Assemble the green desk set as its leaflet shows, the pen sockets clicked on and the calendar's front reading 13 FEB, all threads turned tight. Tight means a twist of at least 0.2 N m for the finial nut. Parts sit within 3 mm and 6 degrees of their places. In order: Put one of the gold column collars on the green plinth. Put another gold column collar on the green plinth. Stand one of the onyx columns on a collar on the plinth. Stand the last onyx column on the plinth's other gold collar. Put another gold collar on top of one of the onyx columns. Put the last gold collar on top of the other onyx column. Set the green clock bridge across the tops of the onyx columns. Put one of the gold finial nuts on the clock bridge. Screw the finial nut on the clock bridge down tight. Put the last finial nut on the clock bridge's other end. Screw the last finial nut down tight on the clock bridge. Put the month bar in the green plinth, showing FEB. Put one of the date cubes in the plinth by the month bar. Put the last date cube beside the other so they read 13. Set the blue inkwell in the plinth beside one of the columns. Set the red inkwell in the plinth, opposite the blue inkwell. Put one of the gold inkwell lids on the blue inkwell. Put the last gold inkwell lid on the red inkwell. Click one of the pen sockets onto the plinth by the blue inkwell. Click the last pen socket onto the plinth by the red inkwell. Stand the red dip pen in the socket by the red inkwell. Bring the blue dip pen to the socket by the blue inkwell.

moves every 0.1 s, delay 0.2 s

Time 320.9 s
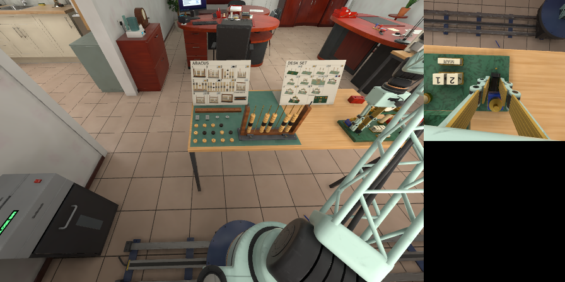C552 R729663404499599487400500507020e655522342

hold
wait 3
R500489500
R500478500
R500467500501500500500
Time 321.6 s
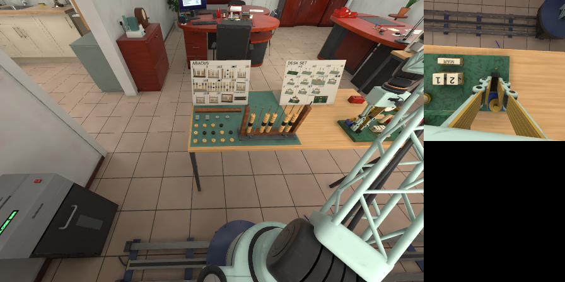C552 R729663404499599487400500507019e655522342

R500468500503500500500
R499477499508500500500
R500489498515499500500
R500496495519499500500
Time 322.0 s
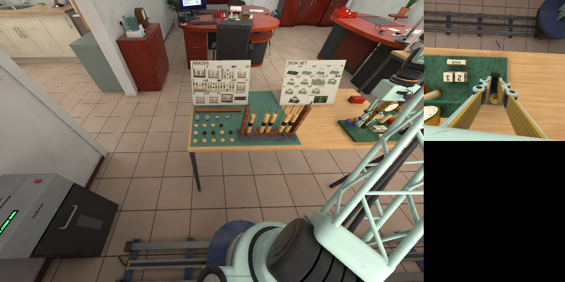C552 R729651404500600491400501507019e652512337

R501498493521499500500
R500500492521499499500
R500501492521499500500
R500501492519499500500
